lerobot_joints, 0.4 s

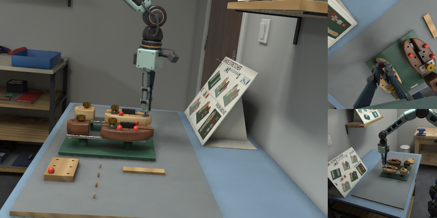R joints -24 51 -13 78 12 53 28, 604 162 928, 0 0 -100, -34 -94 0, 13. Torso joints 413. Base. Camera 546 -1031 1229, 9 96 -25, 99 -7 10
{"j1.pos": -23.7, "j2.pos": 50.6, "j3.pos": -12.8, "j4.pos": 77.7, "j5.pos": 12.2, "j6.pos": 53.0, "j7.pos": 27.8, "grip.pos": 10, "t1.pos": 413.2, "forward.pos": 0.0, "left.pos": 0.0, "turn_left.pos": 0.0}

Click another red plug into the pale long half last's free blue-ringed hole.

{"j1.pos": -23.8, "j2.pos": 51.0, "j3.pos": -12.7, "j4.pos": 78.0, "j5.pos": 12.3, "j6.pos": 52.2, "j7.pos": 27.8, "grip.pos": 0, "t1.pos": 413.2, "forward.pos": 0.0, "left.pos": -0.1, "turn_left.pos": 0.0}
